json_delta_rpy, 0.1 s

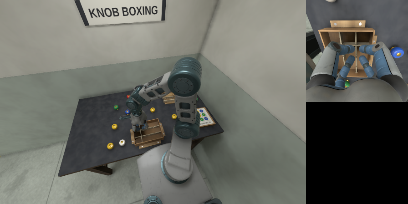R 353 128 79, -4 -1 -100, 66 -75 -2, 25, tips 0 -22 157, 22 0 158, 0 22 157, -22 0 157. Base. Camera 13 141 740, 61 -19 -77, -30 -95 0

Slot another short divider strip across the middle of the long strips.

{"arm": {"position": {"x": 12.1, "y": -17.5, "z": 3.5}, "rotation": {"roll": 0.0, "pitch": -0.3, "yaw": -0.1}}}
